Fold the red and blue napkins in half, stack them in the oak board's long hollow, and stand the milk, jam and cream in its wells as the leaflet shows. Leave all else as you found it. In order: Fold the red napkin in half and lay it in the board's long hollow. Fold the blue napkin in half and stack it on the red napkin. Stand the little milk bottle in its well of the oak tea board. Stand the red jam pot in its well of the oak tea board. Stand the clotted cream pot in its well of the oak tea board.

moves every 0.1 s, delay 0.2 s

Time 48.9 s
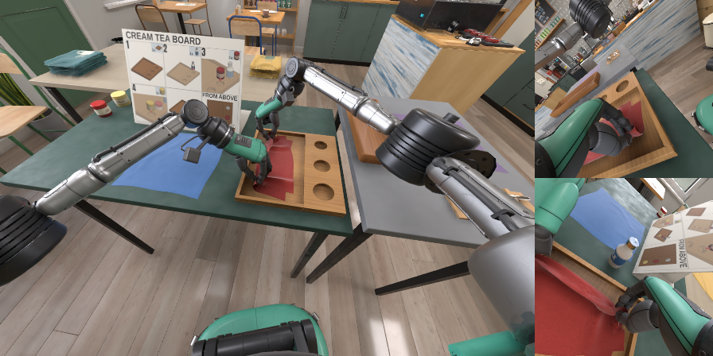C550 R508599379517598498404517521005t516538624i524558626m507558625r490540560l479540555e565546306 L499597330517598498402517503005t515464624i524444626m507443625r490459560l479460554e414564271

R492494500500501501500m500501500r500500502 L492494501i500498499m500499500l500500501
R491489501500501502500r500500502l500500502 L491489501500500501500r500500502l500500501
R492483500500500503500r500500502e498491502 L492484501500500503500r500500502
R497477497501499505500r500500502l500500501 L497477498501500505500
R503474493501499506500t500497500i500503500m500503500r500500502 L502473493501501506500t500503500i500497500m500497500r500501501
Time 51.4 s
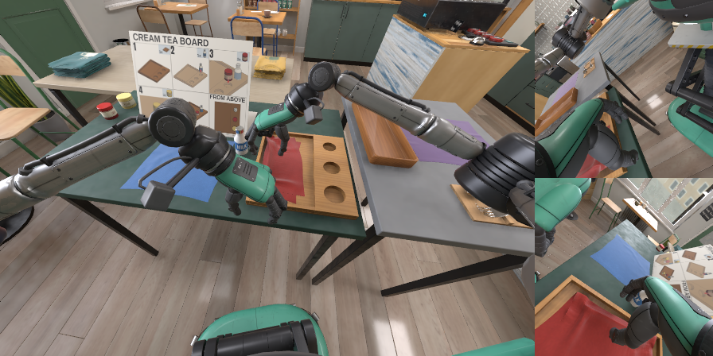C550 R505586345499600500401499513058t515511624i524583626m506583625r490540566l479539559e595548296 L499584295500600500401500513057t515490625i524417625m507417625r490460566l479461559e402557266

B526559496
B527561496
B526560496
B525557497
B522552497
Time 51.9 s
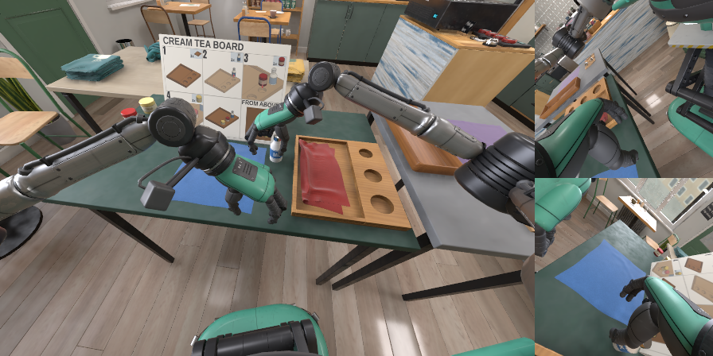C550 R505586345500600500401500513058t515511624i524583626m506583625r490540566l479539559e596548296 L499584295500600500401500513057t515490625i524417625m507417625r490460566l479461559e403557266

B520545497
B516536497
B512527498
B507517499
hold
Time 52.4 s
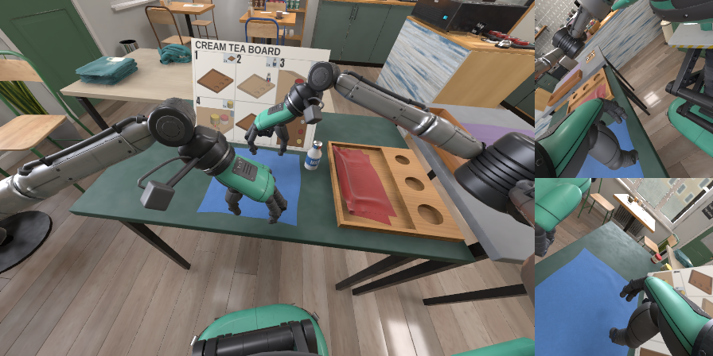C550 R506586345500600500401500513058t515511624i524583626m506583625r490540566l479539559e597548296 L499584295501600500401501513057t515490625i524417625m507417625r490460566l479461559e403557265

hold
hold
hold
hold
hold
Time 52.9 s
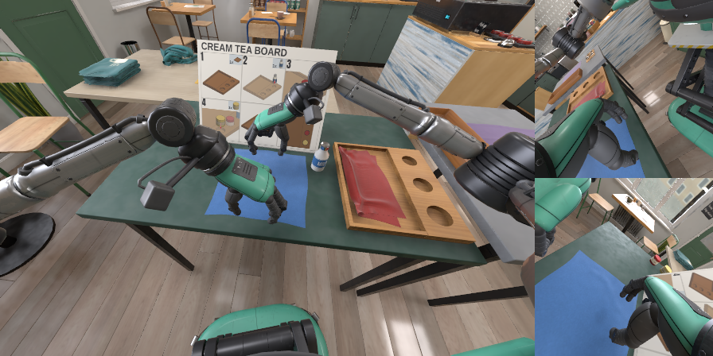C550 R505585345500600500401500513058t515511624i524583626m506583625r490540566l479539559e595548296 L499584295500600500401500513057t515490625i524417625m507417625r490460566l479461559e402557266

hold
hold
R501503509t500497500i500503500m500502500 L500504510t500502500i500497500m500498500
R502508519t500496500i500505500m500504500 L499509521t500504500i500495500m500496500
R502515526i500504500 L499516528
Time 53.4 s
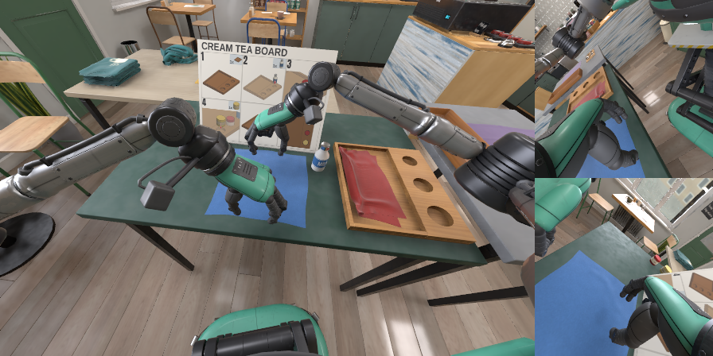C550 R505586345500600500401500513058t515511624i524583626m506583625r490540566l479539559e596548296 L499584295500600500401500513057t515490625i524417625m507417625r490460566l479461559e402557266

R503520527 L500521529500500499500
R503523521 L500524523
R501524513501500501500 L500524514
R500522506 L500522506
R500518502 L500518502
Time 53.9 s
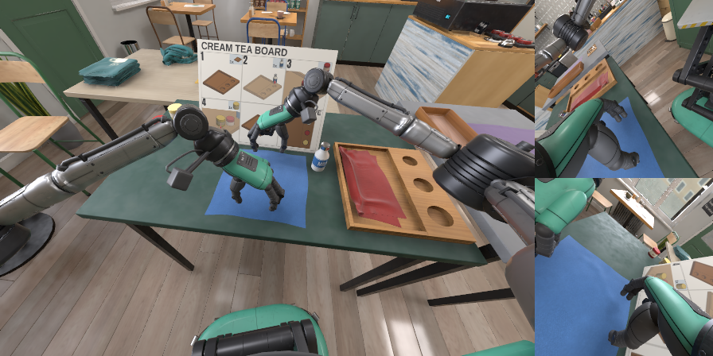C550 R507594357500600500401500513065t515507624i524587626m506587625r490540566l479539559e589551298 L498593308501600499401501513065t515493625i524413625m507413625r490460566l479461559e407560268

R500513500 L500513500
R500509499 L499509499
R500504500
L500501500
hold
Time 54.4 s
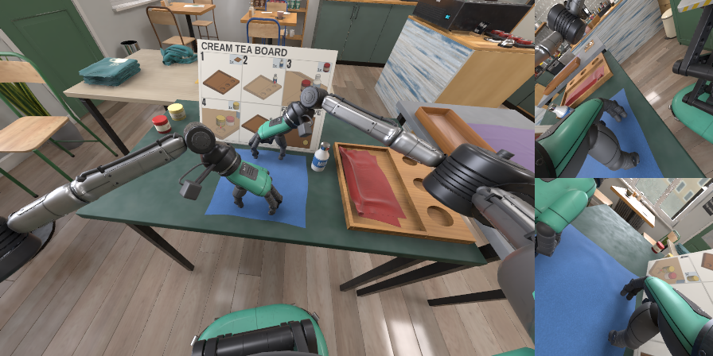C550 R507603359499600500401499513065t515507624i524587626m506587625r490540566l479539559e588555298 L498602310501600500401501513065t515493625i524413625m507413625r490460566l479461559e408564267

Lt500501500
hold
R500501500 Lm499499500
R500502500 L500502500
R500503500
hold
Lm500499500
R500503500m500501500 L500502500
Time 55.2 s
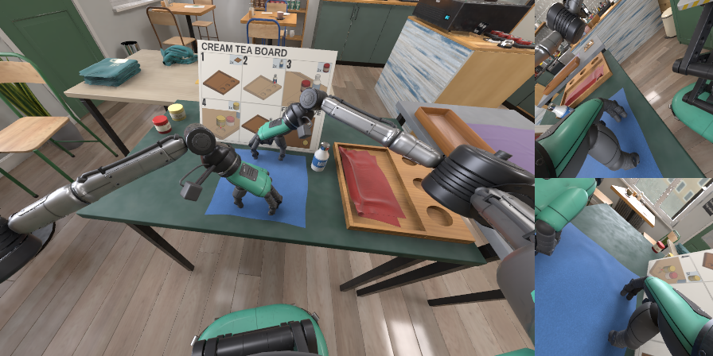C550 R506604359499600501401499513066t515506624i524587626m506587625r490540566l479539559e588555298 L498602310501600500401501513066t515494625i524413625m506413625r490460566l479461559e408564267

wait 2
Rt500506500i500496499m500495500 Lt500496500i500506500m500505500
hold
R500503500499500500500i500495500 L500503500i500506500
Rt500506500i500494500m500495500 Lt500495500i500506500m500505500
Rt500506500 L499502500
Rt500506500i500495500m500495500 Li500505500m500505500
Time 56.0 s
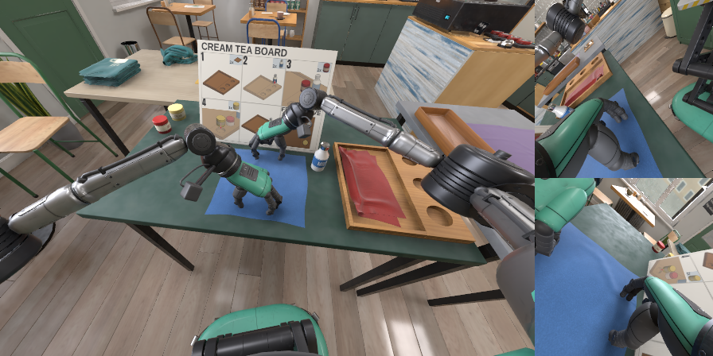C550 R506604359499600500401499513061t515508624i524582625m506584625r490540566l479539559e587555298 L498602310501600500401501513061t514493624i524419625m506415625r490460566l479461559e408564267

Ri500495500m500495500 Lt501495500i500505500m500505500
Rt500506500m500495500 L500503500t501495500i500505500m500505500
Ri500496500m500495500 L500503500500500501500t501495500i500504500m500505500
Rt500506500i500496500m500495500 Li499505500m500505500
Rt500506500i500496500m500495500 Lt500495500m500505500
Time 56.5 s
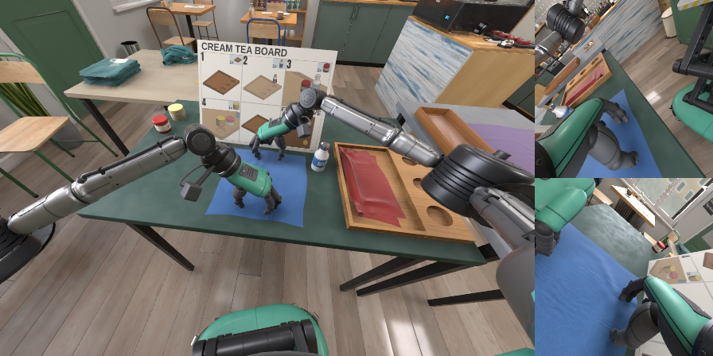C550 R506604359499600500401499513053t515510624i524574625m506581625r490540566l479539559e587555298 L498602310501600500401501513054t514491624i524426625m506418625r490460566l479461559e408564267

Ri500496500m500495500 Lt500495500i500505500m500505500
Rt500506500i500496500m500495500 Lt500495500i500505500m500505500
Ri500496500m500495500 L498503501499500500500t500495500i500503500m500505500
Rt500506500i500496500m500495500 L499503500t500495500i500501500m500505500
Ri500496500m500495500 Lt500495500m500505500
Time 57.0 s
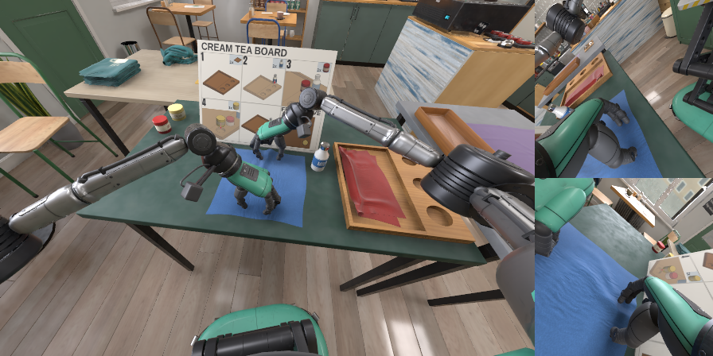C550 R506604359499600500401499513046t515512624i524568625m506578625r490540566l479539559e587555298 L499602310501600500401501513043t515484624i524428626m506424625r490460566l479461559e408564267

Rt500506500i500496500m500494500 L500503500m500505500
Rt501506500i500496500 L500503500500500500500t500494500m500505500
Rt501506500i500496500m500499499 Lm500505500
Rt500506500i500496500 Lt500493500m500505500
Rt500506500i500496500 Lt500498500m500505500
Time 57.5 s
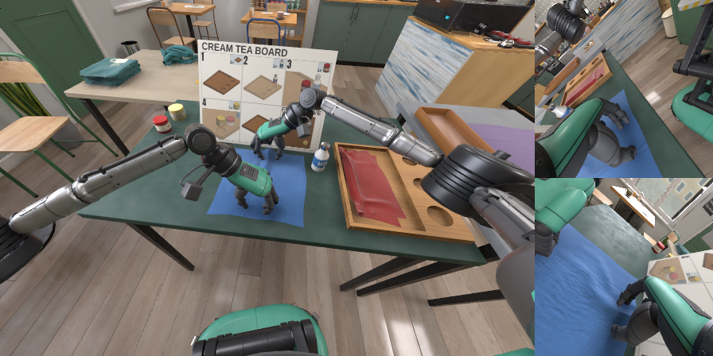C550 R506604359499600500401499513037t515516625i524562625m506574626r490540566l479539559e587555298 L499602310501600500401501512037t515482625i524427626m506432625r490460566l479461559e408564267

Rt501506500i500496500 L500502500m500505500
R500503500500500500500t501507500i500495500 Lm500505500
Ri500495500 Lm500505500
R500503500500500500500t500503499i500495500 L500503500500500500500m500505500
Ri500495500 Lm500505500
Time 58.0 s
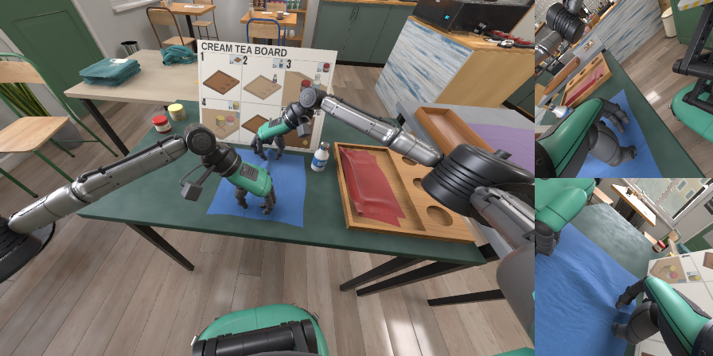C550 R507604359500600500401500513031t515519625i524555625m506575625r490540566l479539559e587555298 L498602310501600500401501512034t515482625i524428626m506440626r490460566l479461559e408564267

R499503500500500500500i499495499 Lm500505500
Rt500501500 Lm500506500
R501503500499500499500t501507499m500497500r500500499 Lm500506499
Rt501514498i498495498m500494499r500500497l500500497 L500502500m500506499
Rt502518496i498493497m500492498 Lt501492499i499504499m500501499
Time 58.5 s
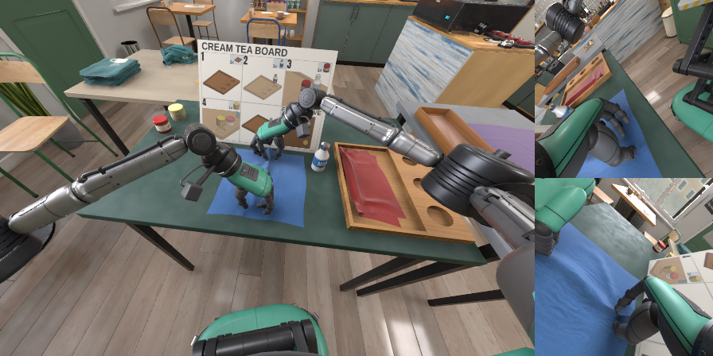C550 R506604359500600500401500513025t515522624i524550625m506575625r490540566l479539559e587555299 L499602310501600500401501512030t515482625i524428626m506448626r490460566l479461559e408564267

Rt501514496i498493497m500491498r500500497l501500497 L500503500t501485498i499507499m500503498r500500498l500500498
R501503500500500500500t501510497i498493498m500493499r500500497l501501498 Lt502479496i499510498m500505497r500500497l501500497
R501503500r500500497l501501498 Lt502478495i499509498m499506497
Rt501511497i498493497m500497500r500500497l500500498 L501502500499500500500t501484496i499507499m499506498r500500497l501499497
Rt501512497i498492497m500497500r500500497l500500498 Li500506499r500500497
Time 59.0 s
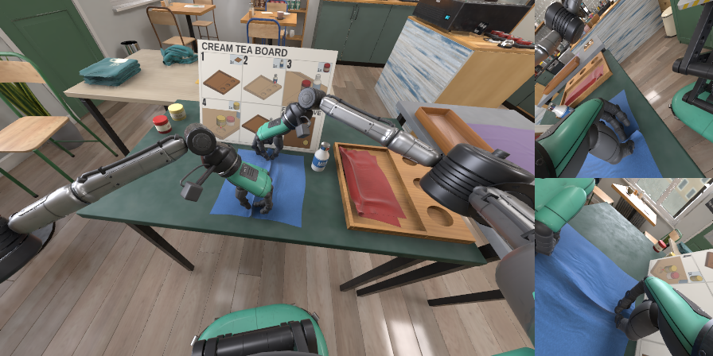C550 R506604359501600500401501513007t515533623i522546624m506565623r490540562l479540555e587555299 L499602310501600500401501512008t516468623i523435625m506455623r490460564l479461557e408564267

Rt501513497l500500498 Lt500492498i500505499m500506498r500500497l500500498
Rm500498500r500501498l500501498 L499503500t500491497i500505499m500507497r500500497l500500498
Rt501513496m500498500 Lt500490497i500504499l500500498
Rr499501498l500501499 Lt500489497r500499497l500499498
Rt501513496l500501499 Li499504500l500499498
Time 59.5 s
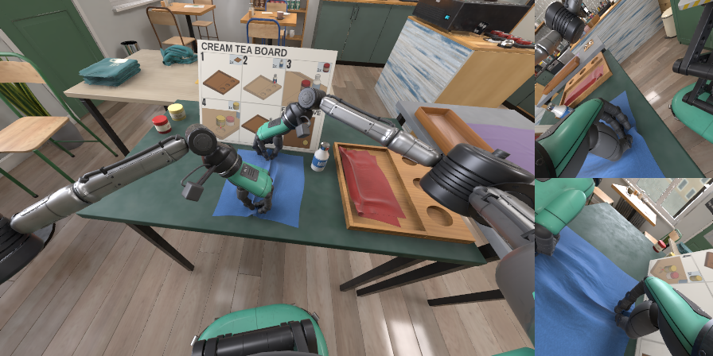C550 R506604359501600500401501513004t515535623i523547625m506561623r491541558l479541552e587555299 L499602310501600500401501512001t516464622i523441624m506455624r491460559l479460554e408564267

Rm500499500r499501499 L500503500
Rr500502499 Lt500488496i499504499r499499499l500499499
hold
Rm500499500 Lr499499499
Lr500498499
hold
Rt502513496 Li500503499
R500498500500501500500 L499498500
R500492500 L499491500500501500500
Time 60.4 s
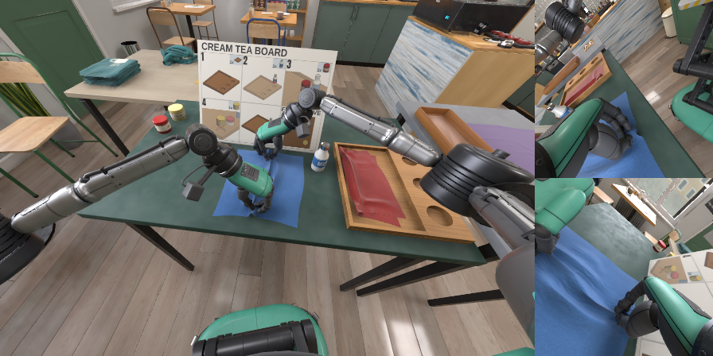C550 R506604359501600500401501513002t515536623i523548625m506559623r490543556l478542551e587555299 L499602310501600500401501512000t516464623i523444624m506455624r490457556l478459551e408564267

R501483501500502500500 L500482500500503500500t500488496
R501475500500503500500 L501475500500503501500
R503471499500503500500m500499500 L504471499500502501500
R506469499 L507469499500502500500
R510466499 L511466498
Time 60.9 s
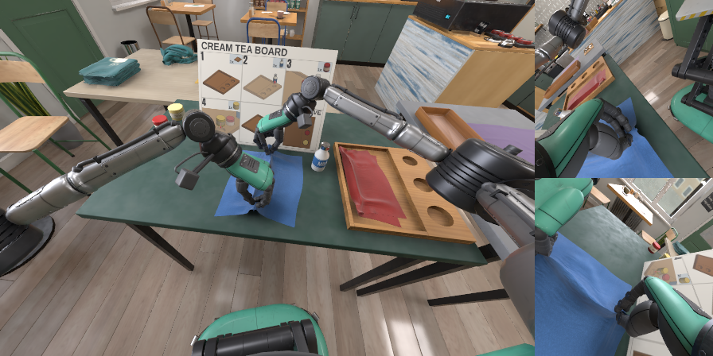C550 R507596359500600500401501516000t515538623i524548625m506559623r490543556l478542551e588553299 L499594310500600500401500516000t517463623i523446623m506455625r490457556l478459551e409561269

R513464498 L515464498500500500500
R515462497500499500500e509483499 L518462497500499500500
R517461497e509482499 L518461497
R516460497500499500500e507484499 L519460497500499500500
R516461497499498500500e505485500 L519461497500498500500
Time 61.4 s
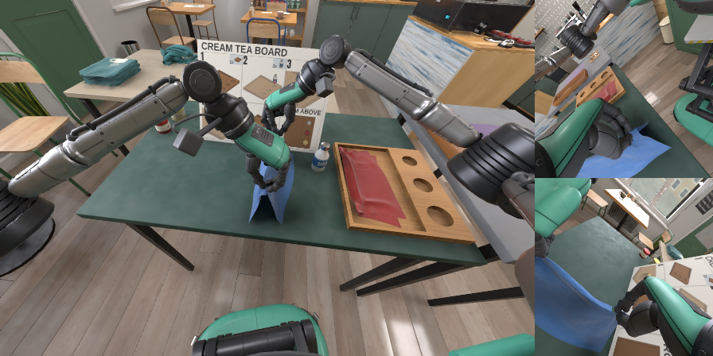C550 R513577358500600500401500516000t515538623i524548625m506558623r490543556l478542551e592546298 L506575309500600500401500516000t517462623i523446623m506455625r490457556l478459551e414555275

R516461498 L519461497e517476513
R517461498500499500500 L518461497500499500500
R516461498500499500500 L518461497500499500500
R516464497500498499500 L518464497500498500500
R513469498 L516468498
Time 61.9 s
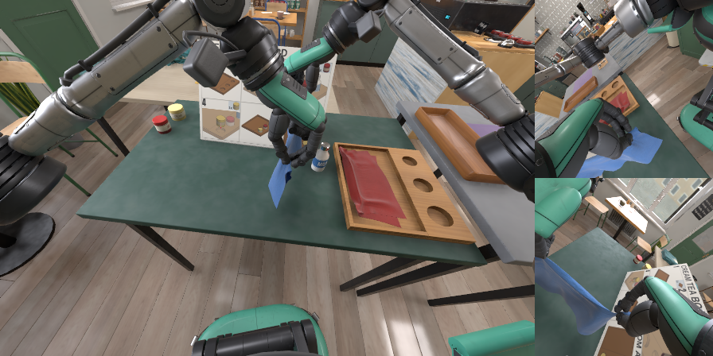C550 R522556357500600500401500514000t515538623i524548625m506558623r490543556l478542551e596537298 L516554308500600500401500514000t517462623i523446623m506455625r490457556l478459551e423543283

R510475499t502512496 L512474498
R506484499 L507485499
R502494499
L500499500
hold
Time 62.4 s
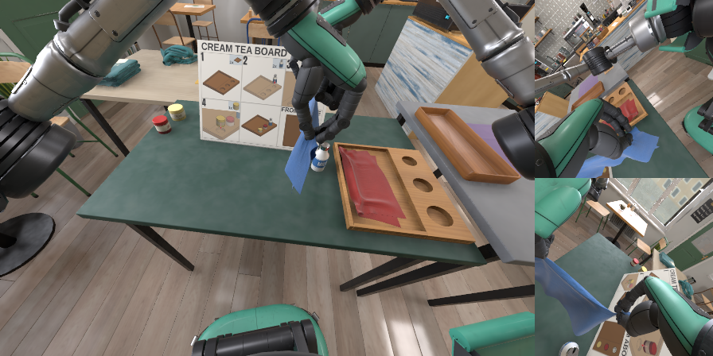C550 R527543356500600500401500513000t514538623i524548625m506558623r490543556l478542551e595532298 L523541307499600500401499513000t517462623i523446623m506455625r490457556l478459551e432534286

hold
hold
hold
hold
hold
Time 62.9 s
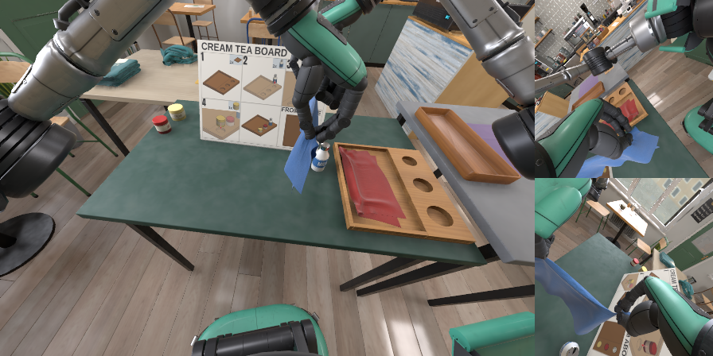C550 R527543356501600500401501513000t514539623i524548625m506558623r490543556l478542551e596532298 L523541307500600500401500513000t517462623i523446623m506455625r490457556l478459551e432534286

hold
hold
hold
hold
hold
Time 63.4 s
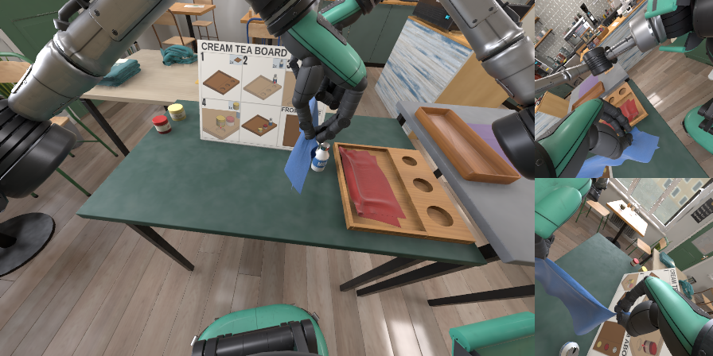C550 R527543356501600500401501513000t514539623i524548625m506558623r490543556l478542551e596532298 L523541307500600500401500513000t517462623i523446623m506455625r490457556l478459551e432534286

hold
hold
B499498500
B497493501
B494486501
B492479501
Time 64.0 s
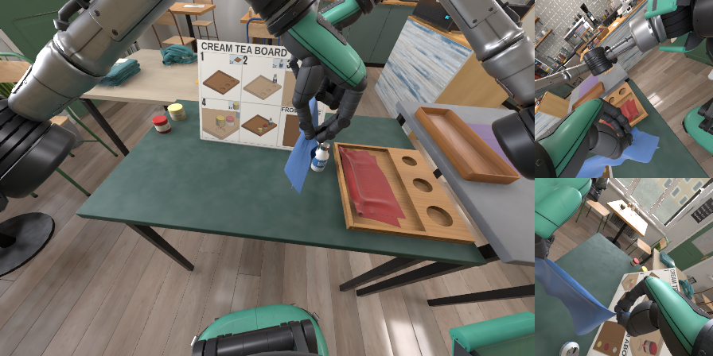C550 R527543356501600500401501513000t514539623i524548625m506558623r490543556l478542551e596532298 L523541307500600500401500513000t517462623i523446623m506455625r490457556l478459551e432534286

B489472501
B486466502
B484461503
B483457503
B482454503
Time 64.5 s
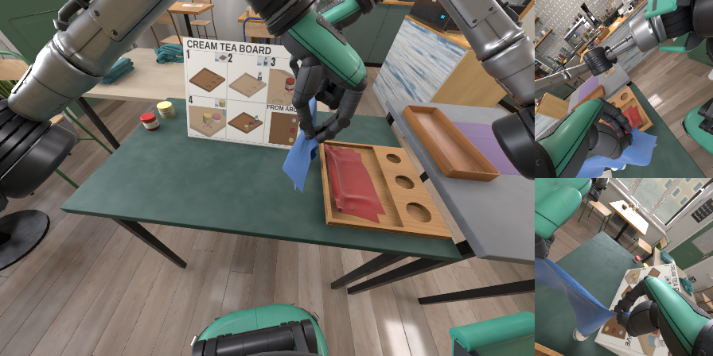C550 R527543356501600500401501513000t514539623i524548625m506558623r490543556l478542551e594532298 L523541307500600500401500513000t517462623i523446623m506455625r490457556l478459551e430534287

B481452503
B480450503
B480450503
B480451503
B481454502
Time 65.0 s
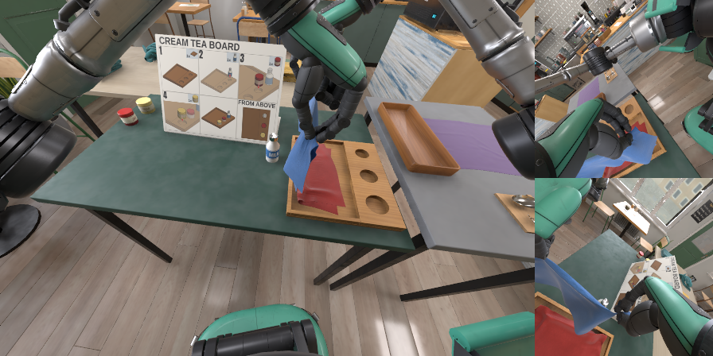C550 R527543356501600500401501513000t514539623i524548625m506558623r490543556l478542551e593532298 L523541307500600500401500513000t517462623i523446623m506455625r490457556l478459551e429534287

B483457502
B485460502
B486465502
B488471502
B491477502
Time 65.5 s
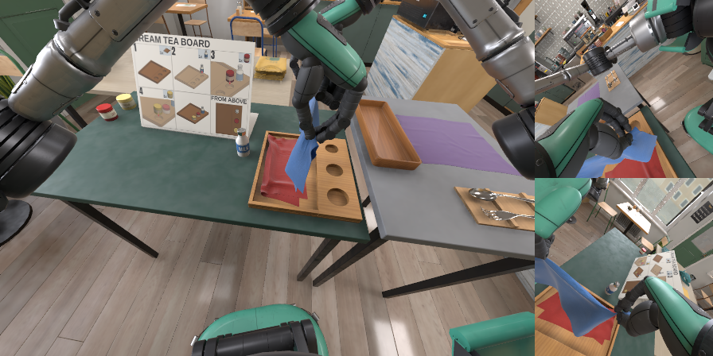C550 R527543356501600500401501513000t514539623i524548625m506558623r490543556l478542551e593532298 L523541307499600500401499513000t517462623i523446623m506455625r490457556l478459551e430534287

B494484501
B496491500
hold
hold
hold
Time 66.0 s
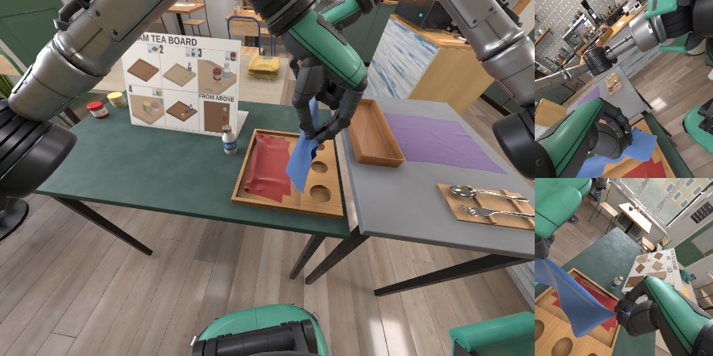C550 R527543356500600500401500513000t514539623i524548625m506558623r490543556l478542551e595532298 L523541307499600500401499513000t517462623i523446623m506455625r490457556l478459551e431534286

hold
hold
hold
hold
hold
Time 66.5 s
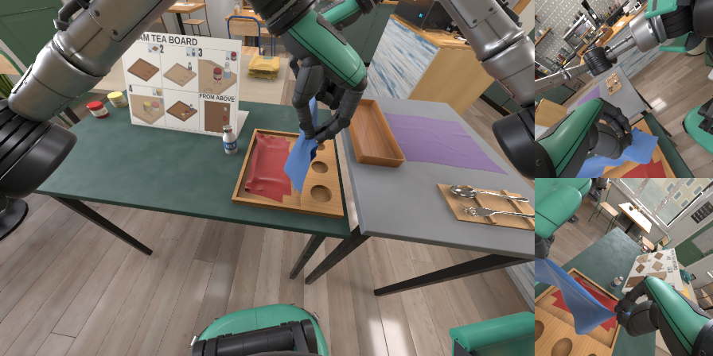C550 R527543356501600500401501513000t514539623i524548625m506558623r490543556l478542551e595532298 L523541307500600500401500513000t517462623i523446623m506455625r490457556l478459551e432534286

hold
hold
hold
hold
hold
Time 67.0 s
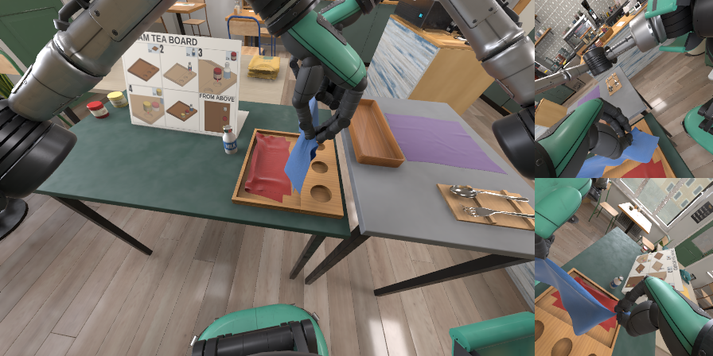C550 R527543356501600500401501513000t514539623i524548625m506558623r490543556l478542551e596532298 L523541307500600500401500513000t517462623i523446623m506455625r490457556l478459551e432534286

hold
hold
hold
hold
hold
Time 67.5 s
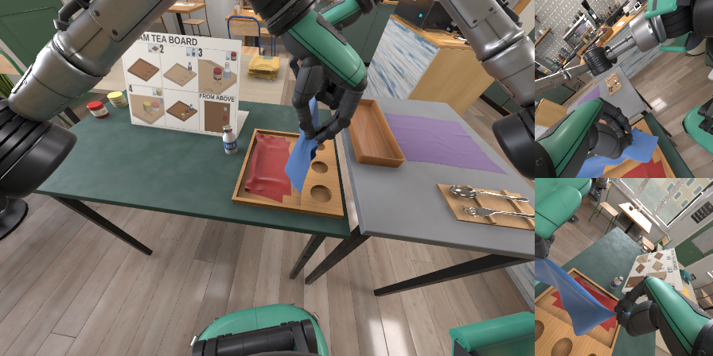C550 R527543356501600500401501513000t514539623i524548625m506558623r490543556l478542551e596532298 L523541307500600500401500513000t517462623i523446623m506455625r490457556l478459551e432534286

hold
hold
hold
hold
hold
